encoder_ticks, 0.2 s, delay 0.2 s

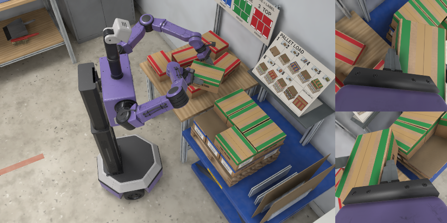R joints 119 9 67 107 30 97 99, 539 18 285, 81 -12 -58, -30 -93 -22, 0. L joints 108 45 75 91 84 58 -6, 645 138 289, 47 -40 -79, -60 -80 5, 0. Torso joints 684. Base. Camera 109 -1202 1705, 11 59 -80, 98 -20 -2
3407,2150,2806,3270,2389,3149,3177,0,3276,2564,2901,3085,3002,2709,1978,0,684,0,0,2048

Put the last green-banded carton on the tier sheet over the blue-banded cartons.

3408,2150,2809,3271,2380,3142,3181,0,3278,2563,2902,3093,3001,2708,1985,0,684,-4,0,2035
